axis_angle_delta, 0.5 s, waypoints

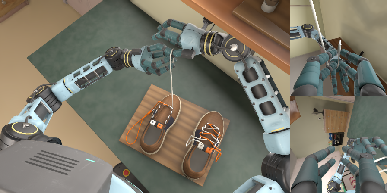R 514 58 479, 0 93 -38, 0 -38 -93, 16, tips 19 -16 131, 19 16 131, -19 16 131, -19 -16 131. L 511 25 388, 17 -91 39, 98 18 -2, 6, tips 19 11 131, 19 -12 131, -19 -12 131, -19 11 131. Base. Camera 149 -127 1025, 31 23 -92, 48 -88 -6

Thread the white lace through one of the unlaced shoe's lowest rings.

right position: 0.0 0.0 0.0; gripper: 1.6; thumb: 0.0 0.0 0.0; index: 0.0 0.0 0.0; middle: 0.0 0.0 0.0; ring: 0.0 0.0 0.0
left position: 0.0 0.0 0.0; gripper: 0.0; thumb: 0.0 -0.3 0.0; index: 0.0 0.3 0.0; middle: 0.0 0.9 0.0; ring: 0.0 -0.9 0.0
base: 0.0 0.0 0.0
